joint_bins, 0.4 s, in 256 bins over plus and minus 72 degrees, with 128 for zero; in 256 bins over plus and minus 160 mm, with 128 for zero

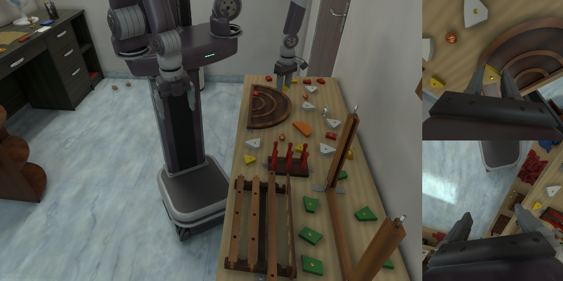R joints -13 11 31 122 0 17 13, 325 -128 232, 0 0 -100, 0 100 0, 94. L joints 69 37 42 108 -2 -7 120, 157 432 82, 1 0 -100, 12 -99 0, 38. Torso joints 792. Base. Camera 1078 -322 745, -71 29 -65, 41 91 -4

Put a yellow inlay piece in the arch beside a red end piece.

128 128 128 128 128 128 128 255 142 125 141 139 128 106 138 91 128 128 128 128
